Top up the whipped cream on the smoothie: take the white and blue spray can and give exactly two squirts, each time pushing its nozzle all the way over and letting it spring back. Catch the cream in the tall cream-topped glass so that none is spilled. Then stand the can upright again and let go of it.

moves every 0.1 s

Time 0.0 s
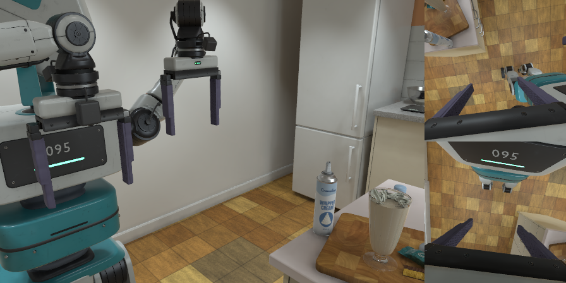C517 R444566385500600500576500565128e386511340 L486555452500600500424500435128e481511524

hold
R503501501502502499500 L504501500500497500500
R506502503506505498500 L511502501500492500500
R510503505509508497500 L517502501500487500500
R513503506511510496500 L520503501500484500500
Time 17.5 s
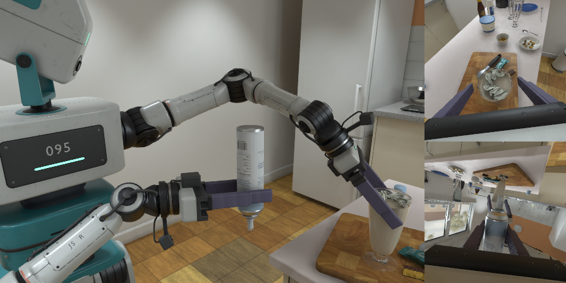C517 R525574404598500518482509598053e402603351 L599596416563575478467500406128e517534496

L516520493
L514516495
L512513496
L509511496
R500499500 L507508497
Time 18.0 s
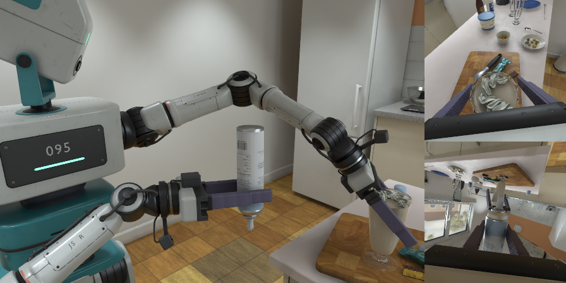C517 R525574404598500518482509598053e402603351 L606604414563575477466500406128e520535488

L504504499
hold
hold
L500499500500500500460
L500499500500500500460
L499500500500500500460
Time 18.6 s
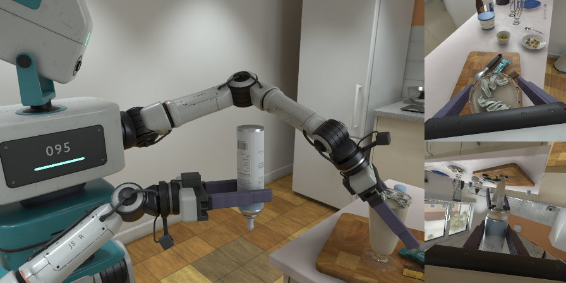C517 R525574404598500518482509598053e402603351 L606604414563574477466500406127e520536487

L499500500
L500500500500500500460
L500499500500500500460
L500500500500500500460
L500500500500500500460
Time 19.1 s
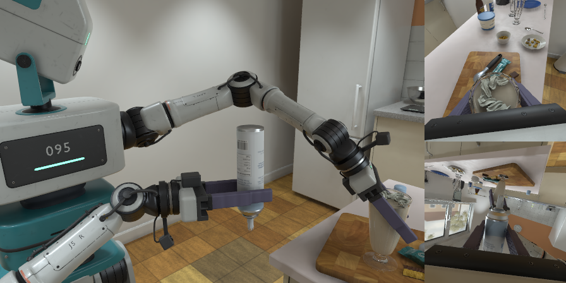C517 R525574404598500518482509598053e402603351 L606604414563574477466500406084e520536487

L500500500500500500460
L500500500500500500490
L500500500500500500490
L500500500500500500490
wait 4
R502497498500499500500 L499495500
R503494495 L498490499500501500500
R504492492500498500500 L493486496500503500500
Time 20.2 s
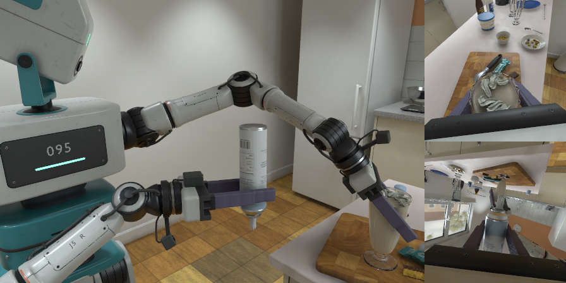C517 R526573403598501519481509598053e403601350 L606603414562575477465500406084e520535488

R503489492500497499500 L485486493500504500500e498499508
R504488491500497499500 L478489491500506500500
R505489490500498500500 L474494490500508500500
R506488490500497500500 L471496488500509500500
R507487489500497500500 L467497486500510500500
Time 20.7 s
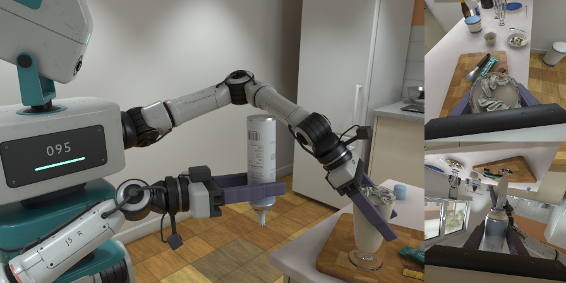C517 R529567397597500525475509596053e403592343 L593600408559574468453500412084e519535494

R507485487500496500500 L463498485500511501500
R507484487500496500500 L461498485500512501500e498505510
R507484487500496500500 L460498484500513501500e498506510
R508485486500496500500 L460498484500513501500
R508485486500496500500 L460498484500512500500
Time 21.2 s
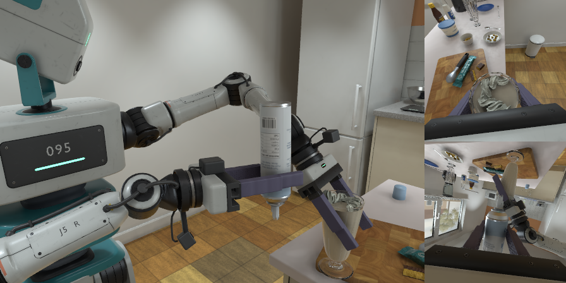C517 R534559390595500532468509594053e404576336 L572600399550574455434500425084e517537500

R507484486500496500500 L461498484500512500500
R507485488500496500500 L462499485501512501500
R507485490500496500500 L464498487501511501500
R507485494500496500500 L467498488500510500500
R506485499500496500500 L469499489500510500500e501503499
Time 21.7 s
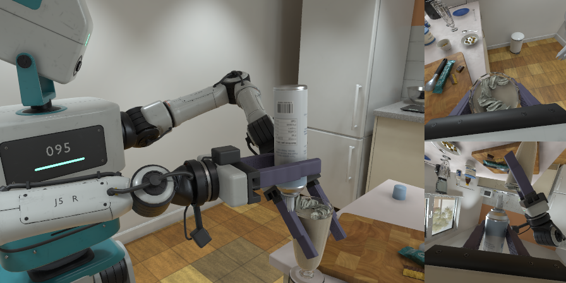C517 R539551385592499540460509591053e405552334 L552600391540574446420500441084e516536501

R504490507 L471499490500509501500
R501495513499498501500 L474498491500508501500
R499499515 L477497491500507500500
R498500513 L479498493500506500500
R497501513 L482499494501505501500
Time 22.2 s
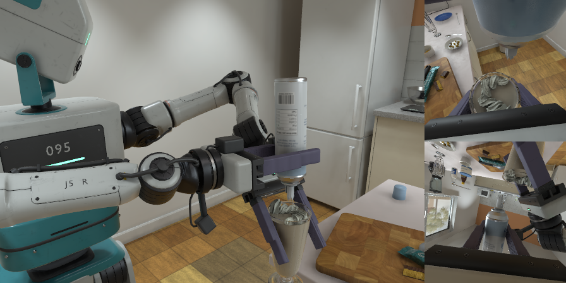C517 R539549391591501542458509590053e407546337 L540601386532574441412500452084e517536500

R497501511501500499500 L485498495501505500500
R497501510 L487497496500504500500
R498501508 L489498497500503500500
R498500508 L494498498
R498500507 L498498500
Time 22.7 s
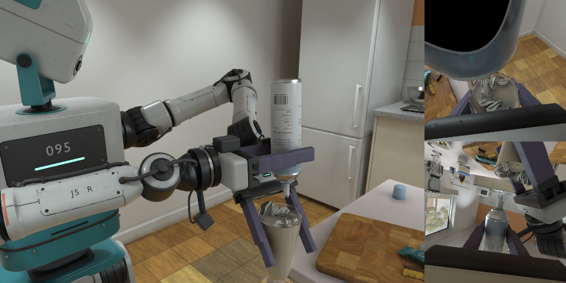C517 R538550396591500543458509590053e408554337 L535601384529574439410500457084e517535498

hold
R499499501
hold
hold
hold
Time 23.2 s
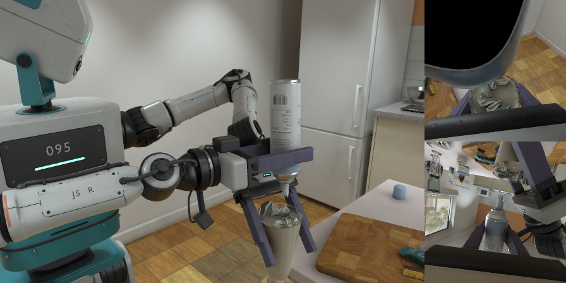C517 R538551396590500543458509590053e408555337 L535601384529574439410500457084e517535499

hold
R498498501
hold
R499499500
hold
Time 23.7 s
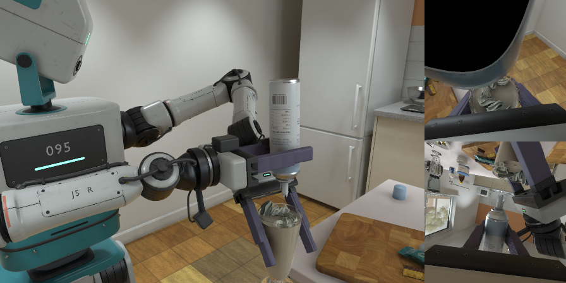C517 R538550396591500543458508590053e408555337 L535601384529574439410500457084e517535499

hold
R496498505
R493497509
R492498513
R491500516
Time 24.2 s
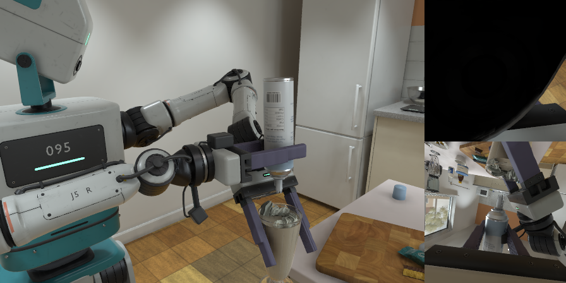C517 R536550400591500542458509590053e408559337 L535601384529574439410500457084e517535499

R491501517
R491502519 L499498500502500501500
R493501515
R496500509
R503499497
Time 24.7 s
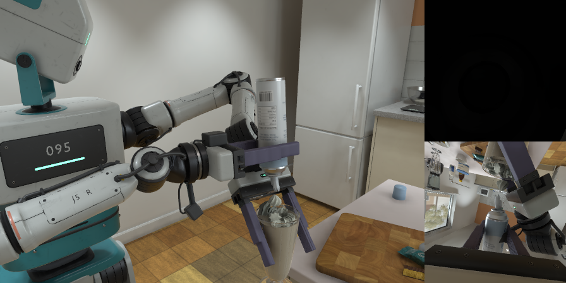C517 R534550403591500542459512590053e409565338 L534601385530572438410500457084e517537500

R508498485
R506497486 L500497499
R501498494
R496499507
R493500515
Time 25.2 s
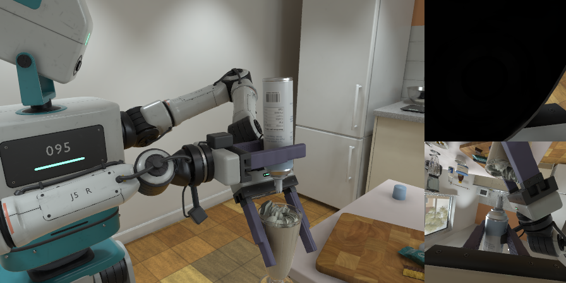C517 R535550401591500542458510590053e408561337 L535601384529574439410500457084e517535499

R492501517
R491501519
R493501515
R496500510
R503499496
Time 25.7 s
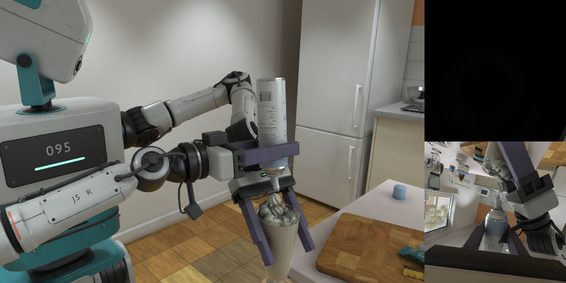C517 R534550403591500542459512590053e409565338 L534601385530572437410500457084e517537501

R508497485
R506497486
hold
hold
hold
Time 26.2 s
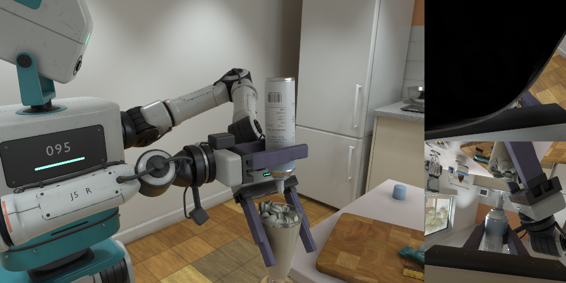C517 R536550399591500543458508590053e408558337 L535601384529575440410500457084e517534498

hold
hold
hold
hold
hold
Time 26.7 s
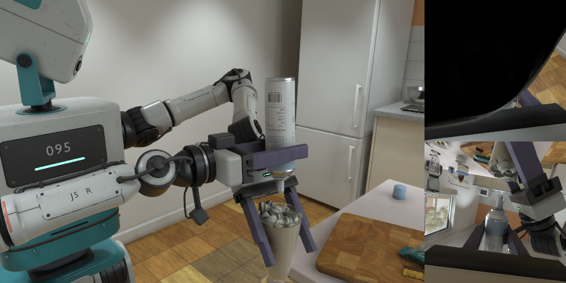C517 R536550398590500543458508590053e408558337 L535601384529575440410500457084e517535498

hold
hold
hold
hold
hold
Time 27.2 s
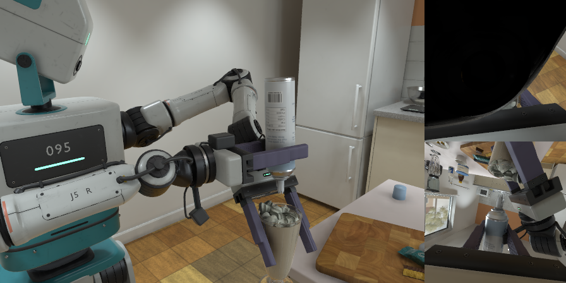C517 R536550398590500543458508590053e408558337 L535601384529575440410500457084e517535498

hold
hold
hold
hold
hold
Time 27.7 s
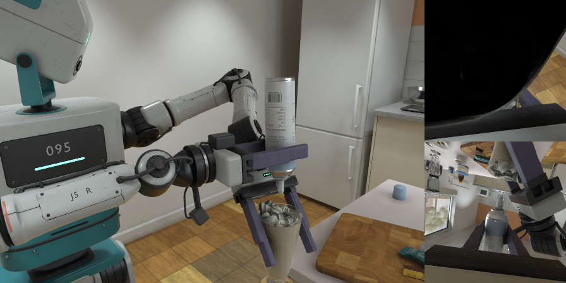C517 R536550398590500543458508590053e408558337 L535601384529575440410500457084e517535498

hold
hold
hold
hold
hold
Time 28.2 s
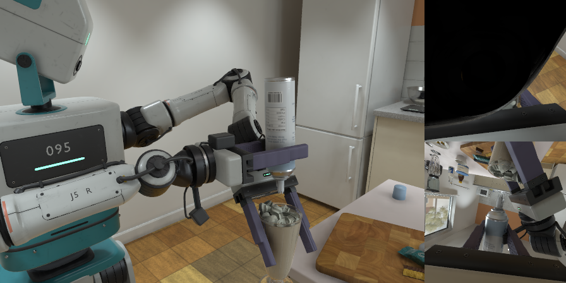C517 R536550398590500543458508590053e408558337 L535601384529575440410500457084e517535498

hold
hold
hold
hold
hold
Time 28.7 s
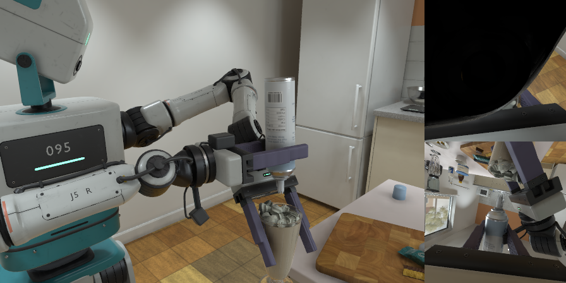C517 R536550398591500543458508590053e408558337 L535601384529575440410500457084e517535498

hold
hold
hold
hold
hold
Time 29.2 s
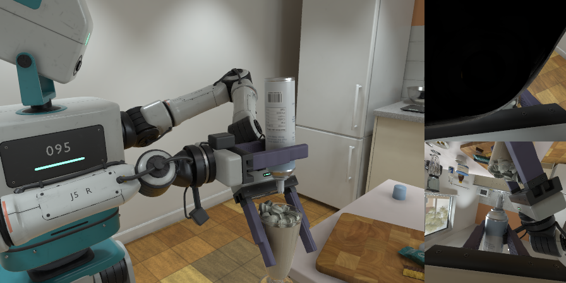C517 R536550398591500543458508590053e408558337 L535601384529575440410500457084e517535498

hold
hold
R500498496
R501497491 L500498501
R502497488 L504498502500499500500
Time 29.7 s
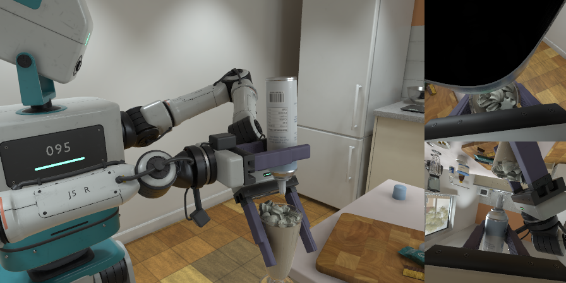C517 R537549396590500543457508590053e408556336 L535601384529574440410500457084e517535498

R503497487 L509498505500497500500
R503497485 L513498507500495500500
R502497483 L517498508501494500500
R502498481499501500500 L521497509501493500500
R501501481500502501500 L525497510500492500500
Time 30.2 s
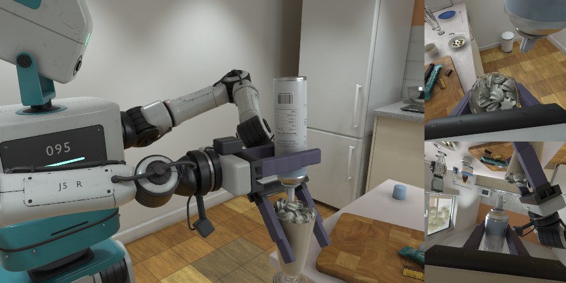C517 R539549387591500542458509590053e406546336 L545601388535574443415500447084e517536500

R497509490500504501500 L529497513500491500500e500506504
R493515500500505500500 L533497515501489500500
R490517507500505499500 L536498515501488500500
R490515510500505499500 L538498516500488500500
R490513513500505499500 L539497517500487500500
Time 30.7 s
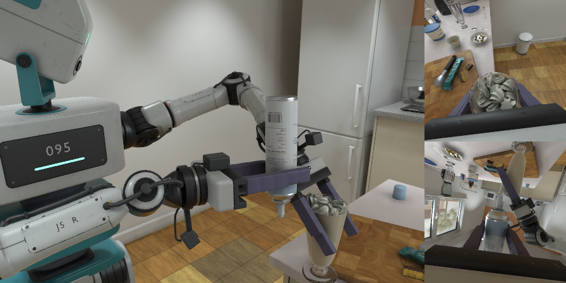C517 R535557388594501533467509594053e404569334 L565601396546574452428500430084e517537501

R490513515500504499500 L540496518501487500500
R490513514500504500500 L539497517501487500500e502500494
R491512514500503500500 L538497517500487500500e503501493
R492512514500503500500 L536497516500488500500
R492511513500503499500 L533496515500489500500
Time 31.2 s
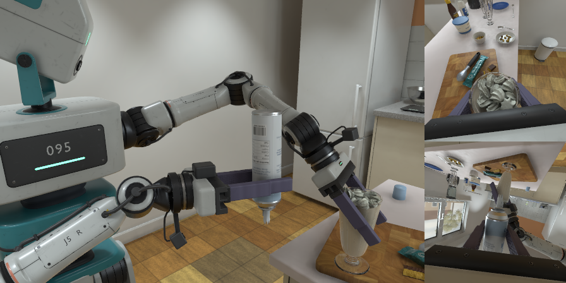C517 R530565396596501526474509596053e404589341 L587600405556575464447500415084e518536497

R492510511501503499500 L530497514501490500500
R493509510501503500500 L528497512501491500500
R493509510500503500500 L525497511500491499500
R493508510 L522497511500492499500
R494507508500502500500 L518497510500494500500
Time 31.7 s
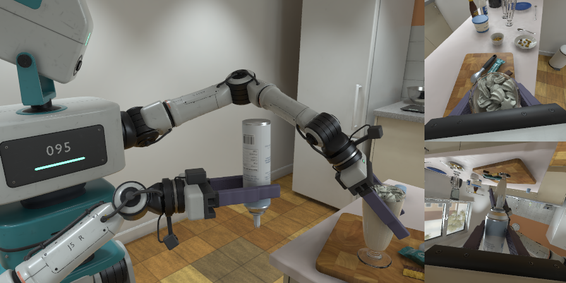C517 R527571401598500521479509597053e402601350 L603600412562574475462500407084e519534490

R495506507500502500500 L515499508500495501500
R495505506 L510503506501496500500
R496504506500501500500 L505507503501498500500
R496504505 L501507501500499500500
R496503505500501500500e499505504 L499504501
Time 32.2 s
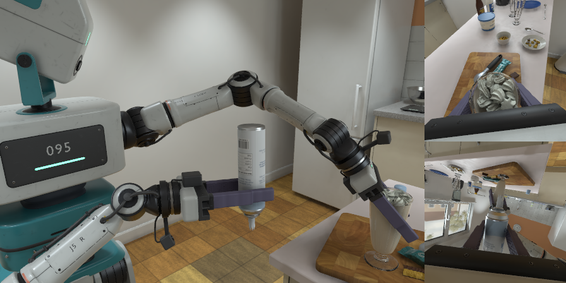C517 R525574404598500519482509598053e402605353 L607604414563574478466500406084e520535487

R497502503500501500500e500502502 L498501500
Re500501500
L498499500
hold
L499501500500500500540
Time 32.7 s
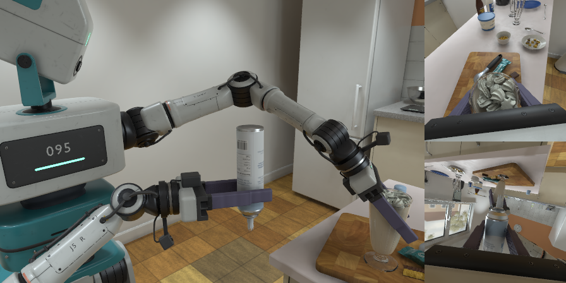C517 R524574404598500518482509598053e402606354 L606604414563574478466500406084e520535487

L499501500500500500540
L499501500500500501540
L499501500500500501540
L499501501500500500536
R500499500
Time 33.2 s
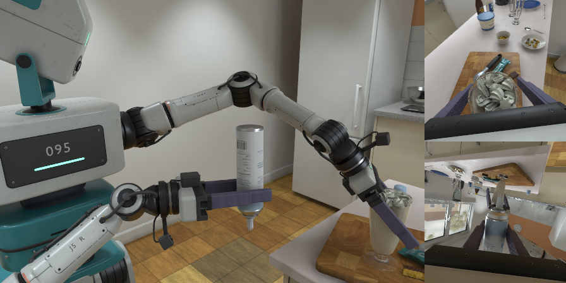C517 R524574404598500518482509598053e402606354 L606605414563574477466500406124e520536487

R500499500499500500500 L498498501
R500499500495500499500 L490489503
R500499500489500498500 L481478507e495499520
R499499500482500496500 L474468510
R499499500476500495500 L470464512
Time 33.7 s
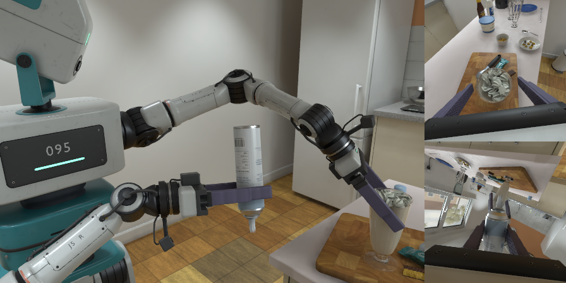C517 R524574404598500518483530594053e402603351 L597594417563574477466500406128e518535496

R500499500469500494500 L467462511500498501500
R500499500464500494500 L467463510500496502500
R500500499462501494500e505467481 L471471505498491504500
R500500500462500493500 L475481500496485505500
R500499499462500493500 L477487497496483506500
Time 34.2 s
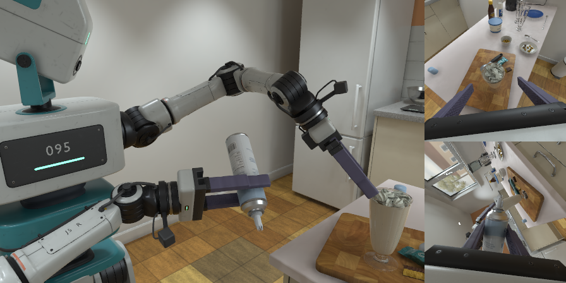C517 R524574404598500518491586550053e404588341 L581578420562577484483494402128e514530502

R500499499462500493500 L479488496496483506500
R500499500462500493500 L480488496495483506500
R500500500462500493500e506463493 L480489496495483506472e499486484
R500500500462500494500 L480489496496484506500
R500499500462500494500 L480489496496484506500
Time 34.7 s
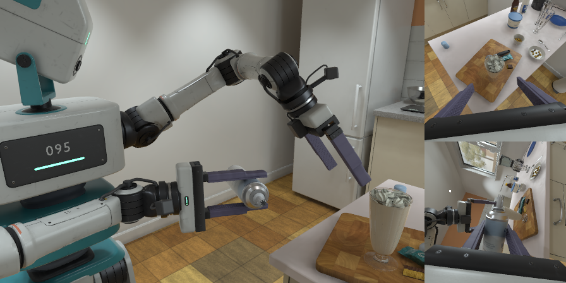C517 R524574404598500518504597477053e407568337 L570572417557582496516485402113e513521493

R500499500462500493500 L480488496495483506500
R500499500462500493500 L480489496495483506500
R500499500463500493500e506463507 L480489495495484506500
R500499500463500493500 L479489495495484506500
R500499500462500493500 L479489496496484506500
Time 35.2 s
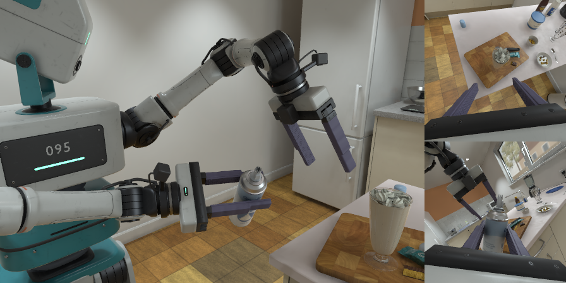C517 R524574404598500518515555418053e410549340 L558566415547588505548479415100e510513485

R500499499463500493500 L479489495496484506500
R500500500468500495500 L479489495495483506500
R500499500474501496500e504474515 L479489495495483506500
R499499500480500496500 L479488495495484505500
R499499500486500497500 L479488495495484505500
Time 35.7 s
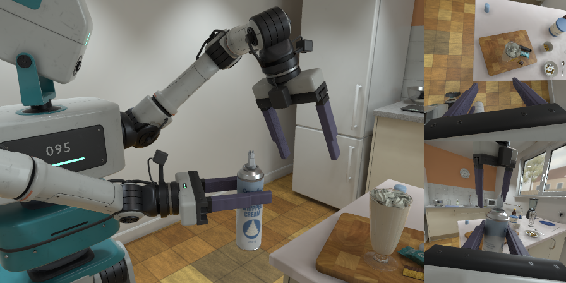C517 R524574404598500518518504402053e413534347 L547559412534593509574479437100e507508478

R500499500493500499500 L479489494495484506500e497495490
L479489494496483506500e497496490
L479489494496483506500
L479489494495484506500
L479488494495484506500
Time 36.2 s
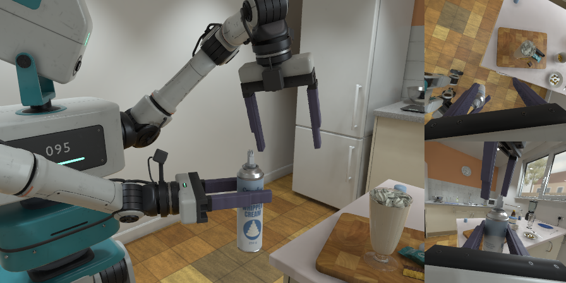C517 R524574404598500518518500402053e413533348 L535553409520597510593484466100e504505473

L479488494495483506500
L479489494495483505500
L479489494495484505500
L479488493495484506500
L479489493495484506500
